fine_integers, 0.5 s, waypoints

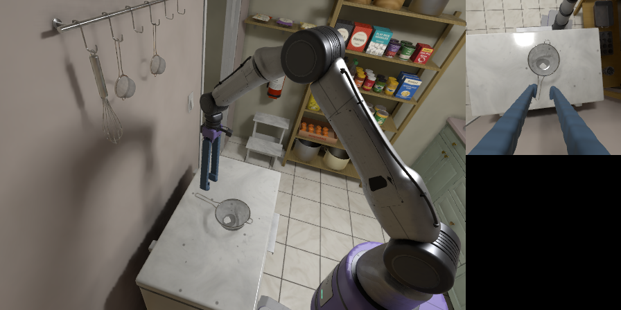R 757 -188 230, -5 7 -100, 1 100 7, 48. Camera 377 520 1112, 28 -70 -66, -88 -46 12
75737,-18798,22993,-152,-30933,-1072,4806

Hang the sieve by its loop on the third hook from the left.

74501,-19749,14148,-836,-30345,-51,4805
